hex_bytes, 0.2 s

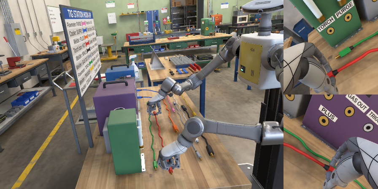R 32 620 1214, 0 100 0, -100 0 -6, 3, tips 17 37 122, 19 64 122, 7 48 68, -11 46 60. L 64 620 693, 0 100 0, 100 0 7, 3, tips 17 -37 122, 19 -64 122, 7 -48 68, -11 -46 61. Base. Camera 650, -3 36 93, 100 9 0

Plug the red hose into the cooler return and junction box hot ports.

800800800800800800FFF800800800800800800800800800800800800800800800800800800FFF800800800800800800800800800800800800800800800
